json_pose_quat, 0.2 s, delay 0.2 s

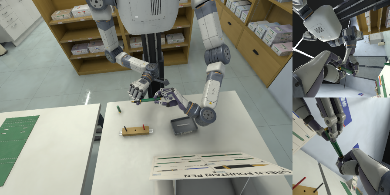R 428 -111 193, 63 -52 -58, 61 -14 78, 0, tips 35 65 104, 20 42 63, 6 40 64, -10 38 59, -22 37 55. L 437 3 229, -3 -99 -11, 83 4 -56, 6, tips 16 -35 124, 25 -57 125, 6 -54 125, -10 -41 58, -21 -40 53. Base. Camera 863 4 755, -64 -7 -76, 2 99 -11
{"right": {"position": [0.428, -0.111, 0.193], "rotation": [0.439, 0.741, 0.489, 0.135], "gripper": 0.000, "thumb": [0.035, 0.065, 0.104], "index": [0.020, 0.042, 0.063], "middle": [0.006, 0.040, 0.064], "ring": [-0.010, 0.038, 0.059], "little": [-0.022, 0.037, 0.055]}, "left": {"position": [0.437, 0.003, 0.229], "rotation": [0.305, 0.357, 0.653, -0.594], "gripper": 0.006, "thumb": [0.016, -0.035, 0.124], "index": [0.025, -0.057, 0.125], "middle": [0.006, -0.054, 0.125], "ring": [-0.010, -0.041, 0.058], "little": [-0.021, -0.040, 0.053]}, "base": [0.000, 0.000, 0.000]}

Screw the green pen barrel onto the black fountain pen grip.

{"right": {"rotation": [0.439, 0.742, 0.489, 0.136], "thumb": [0.030, 0.080, 0.083], "index": [0.020, 0.043, 0.064]}, "left": {"position": [0.436, 0.004, 0.229], "rotation": [0.533, 0.612, 0.420, -0.406], "gripper": 0.000, "thumb": [0.016, -0.050, 0.119], "index": [0.022, -0.050, 0.122], "middle": [0.006, -0.047, 0.122], "ring": [-0.011, -0.042, 0.056], "little": [-0.021, -0.041, 0.051]}}
